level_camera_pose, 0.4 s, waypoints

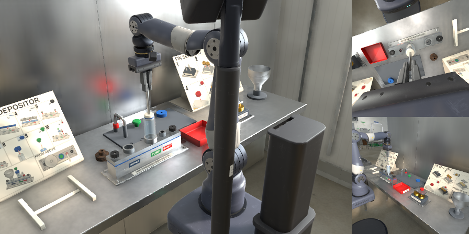R -115 438 1118, 1 100 1, -74 1 -67, 9. Base. Camera 1647, -1 45 89, 100 2 0
R471610530501600501426501433009 B500500500

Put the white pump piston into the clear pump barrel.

R471623530501600501426501433000
